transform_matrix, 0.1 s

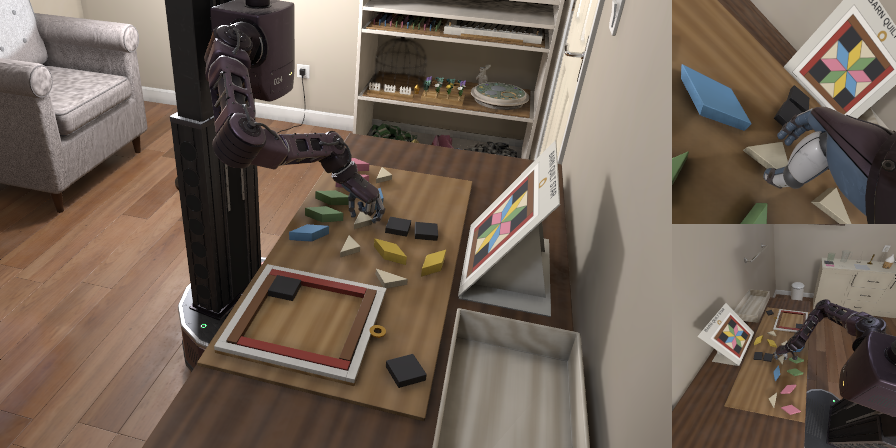R 431 -133 33, -1 0 -100, 98 19 -1, 42, tips 13 12 104, 20 67 105, 5 67 105, -8 34 56, -18 33 50. Base. Camera 920 -1322 824, -36 76 -54, 89 45 3
matrix: -0.187 0.982 -0.007 0.431 0.982 0.187 -0.003 -0.133 -0.002 -0.008 -1.000 0.033; gripper: 0.042; thumb: 0.013 0.012 0.104; index: 0.020 0.067 0.105; middle: 0.005 0.067 0.105; ring: -0.008 0.034 0.056; little: -0.018 0.033 0.050
base: 0.000 0.000 0.000

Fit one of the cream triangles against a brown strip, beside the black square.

matrix: -0.187 0.982 -0.006 0.431 0.982 0.187 -0.003 -0.132 -0.001 -0.006 -1.000 0.029; gripper: 0.032; thumb: 0.013 0.017 0.104; index: 0.020 0.062 0.105; middle: 0.005 0.062 0.105
